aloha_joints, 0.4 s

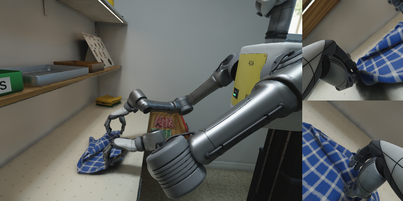R joints 32 28 -40 99 17 -73 42, 689 -150 886, 4 1 -100, 99 16 4, 46, tips 14 20 134, 25 82 136, 6 82 135, -12 82 131. L joints 52 30 -96 96 -16 -84 111, 646 56 853, 50 10 -86, -86 -3 -50, 0, tips 18 -44 133, 24 -59 135, 6 -60 134, -11 -56 131. Torso joints 798. Base. Camera 422 685 1313, 9 -96 -26, -99 -11 7
[0.907, 0.530, -1.673, 1.678, -0.286, -1.463, 1.944, 0.00, 0.018, -0.044, 0.133, 0.024, -0.059, 0.135, 0.006, -0.060, 0.134, -0.011, -0.056, 0.131, 0.563, 0.483, -0.690, 1.720, 0.296, -1.271, 0.729, 0.44, 0.014, 0.020, 0.134, 0.025, 0.082, 0.136, 0.006, 0.082, 0.135, -0.012, 0.082, 0.131, 0.798, 0.000, 0.000, 0.000]

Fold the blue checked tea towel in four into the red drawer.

[0.907, 0.530, -1.673, 1.677, -0.286, -1.463, 1.944, 0.00, 0.018, -0.050, 0.131, 0.023, -0.055, 0.133, 0.006, -0.058, 0.134, -0.011, -0.057, 0.131, 0.421, 0.523, -0.657, 1.816, 0.210, -1.299, 0.808, 0.44, 0.014, 0.020, 0.134, 0.025, 0.081, 0.135, 0.006, 0.082, 0.135, -0.012, 0.082, 0.131, 0.799, 0.000, 0.000, 0.000]
